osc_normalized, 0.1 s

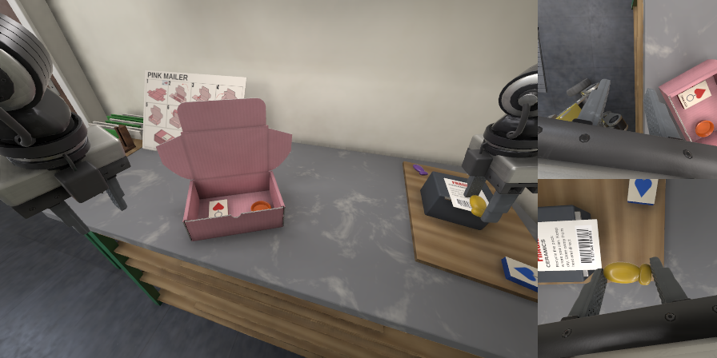R 303 -468 943, -10 -21 -97, -90 44 0, 55. L 371 193 989, 15 16 -98, 73 -68 0, 44. Base. Head -11 39. Camera 124 -17 1217, 76 -15 -63, -20 -98 0

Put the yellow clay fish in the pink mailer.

[0.105, 0.138, -0.002, -0.001, 0.002, 0.047, 0.08, 0.000, 0.000, 0.000, 0.000, 0.000, 0.000, 0.21, 0.000, 0.000, 0.000, 0.000, 0.000]
